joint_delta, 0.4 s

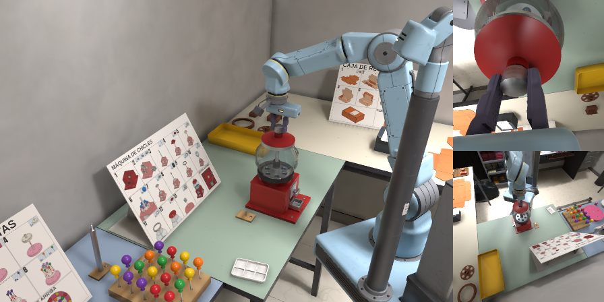R joints -15 15 20 102 -26 76 68, 443 230 303, -1 0 -100, 80 60 0, 29. Torso joints 510. Base. Camera -616 843 918, 80 -33 -50, -38 -92 0

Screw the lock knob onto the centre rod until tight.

R443488410511530483956471 B500500500
